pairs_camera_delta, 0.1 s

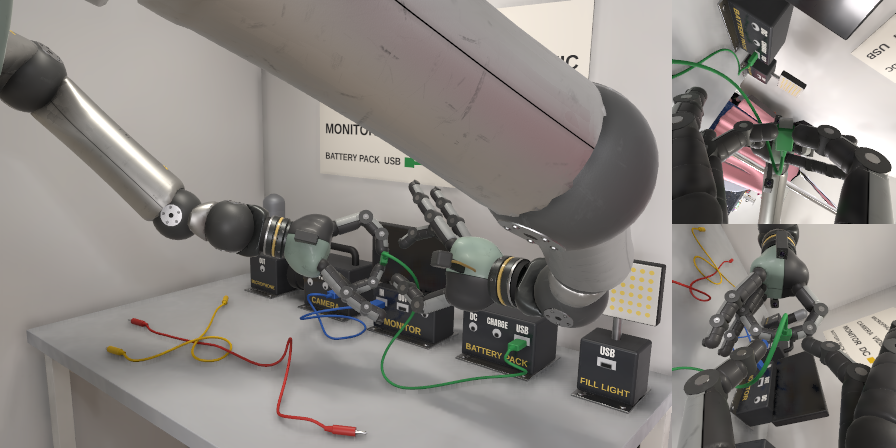R 95 51 848, -70 -10 71, 21 -97 7, 34, tips 0 -27 145, 23 100 131, 0 25 147, -23 103 129. L 72 54 894, 97 22 -7, 23 -95 22, 11, tips 0 17 128, 23 -79 145, 0 -13 130, -23 -78 145. Base. Camera 395, 0 -98 -20

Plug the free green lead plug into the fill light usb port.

R: position x=-6 y=-1 z=+7 rotation rx=-0.5 ry=-1.5 rz=-0.3 grip=-2 thumb thumb_x=+0 thumb_y=+1 thumb_z=+0 index index_x=+0 index_y=+3 index_z=-2 middle middle_x=+0 middle_y=-2 middle_z=+0 ring ring_x=+0 ring_y=+0 ring_z=+0 | L: position x=+0 y=+0 z=+0 grip=-11 thumb thumb_x=+0 thumb_y=-8 thumb_z=-4 index index_x=+0 index_y=-1 index_z=+0 middle middle_x=+0 middle_y=+15 middle_z=-8 ring ring_x=+0 ring_y=+0 ring_z=+0 | base forward=+0 left=+0 turn_left=+0.0
